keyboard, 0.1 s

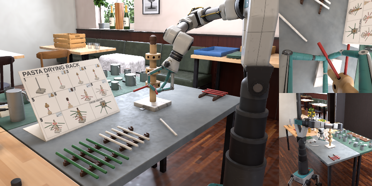R 71 372 1173, -47 88 -3, -51 -25 82, 4, tips 0 -5 167, 13 8 167, -5 2 167. Base. Camera 470, 0 29 96, 100 1 0

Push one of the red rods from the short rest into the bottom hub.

> d1 w2 x4
